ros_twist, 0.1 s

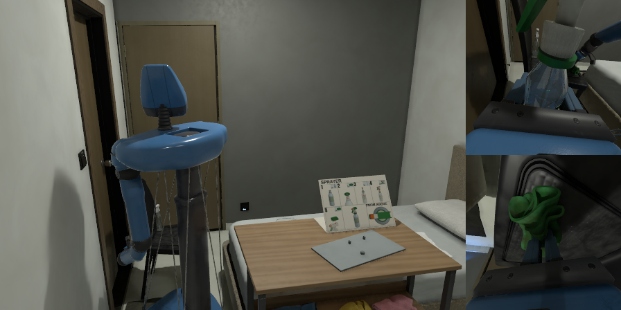R 362 -503 478, 33 -11 -94, 32 95 0, 13. L 359 -16 632, 47 -87 -18, -88 -47 0, 56. Base. Camera -1222 1196 1735, 55 -79 -27, -82 -57 -2

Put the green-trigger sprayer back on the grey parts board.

right_twist: {linear: {x: 0.005, y: -0.002, z: -0.024}, angular: {x: 0.01, y: 0.03, z: -0.02}}
right_gripper: {position: 0.008}
left_twist: {linear: {x: 0.000, y: 0.000, z: 0.000}, angular: {x: 0.00, y: 0.00, z: 0.00}}
left_gripper: {position: 0.046}
cmd_vel: {linear: {x: 0.000, y: 0.000}, angular: {z: 0.00}}
